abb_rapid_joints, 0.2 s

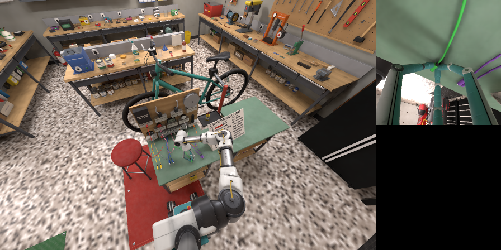R joints 76 31 -109 91 95 -87 139, 425 -187 15, -44 -19 -88, 22 -97 10, 5, tips 0 -19 198, 3 1 199, -5 0 200. Torso joints 485. Base. Camera 13 -28 1165, 57 -17 -80, -30 -95 -1
MoveAbsJ [75.8,30.5,-108.9,90.6,95.4,-87.2,139.0], vmax, fine, tool0;
g_MoveTo 4.8;
Set_thumb [0.0,-18.9,197.8];
Set_index [2.7,1.3,199.1];
Set_middle [-4.5,0.4,200.2];
Set_torso [485.4];
Set_base [0.0,0.0,0.0];

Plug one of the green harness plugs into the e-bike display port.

MoveAbsJ [76.9,31.9,-107.5,89.4,97.3,-88.1,139.6], vmax, fine, tool0;
g_MoveTo 16.6;
Set_thumb [0.0,-8.8,195.7];
Set_index [-14.3,-8.7,191.0];
Set_middle [15.5,-8.6,191.2];
Set_base [0.0,0.1,0.0];
